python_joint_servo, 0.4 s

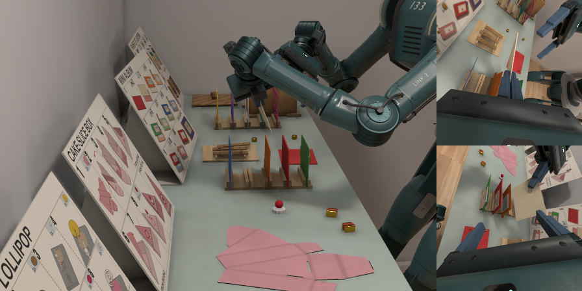R joints 32 34 -33 130 -119 72 -55, 414 -32 197, 36 73 -58, 75 15 64, 110. L joints 54 27 -32 80 -84 100 -35, 500 104 199, -19 -73 -66, -93 -7 35, 1. Torso joints 387. Base. Camera 644 1780 597, -3 -96 -29, -100 3 -2
right.servo_j([0.560, 0.585, -0.571, 2.260, -2.076, 1.264, -0.964])
right.gripper.move(0.110)
left.servo_j([0.949, 0.478, -0.562, 1.403, -1.459, 1.738, -0.611])
left.gripper.move(0.001)
torso.move(0.387)
base.move(0.000, 0.000, 0.000)

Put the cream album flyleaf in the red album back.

left.servo_j([0.899, 0.404, -0.584, 1.397, -1.375, 1.718, -0.339])
left.gripper.move(0.000)
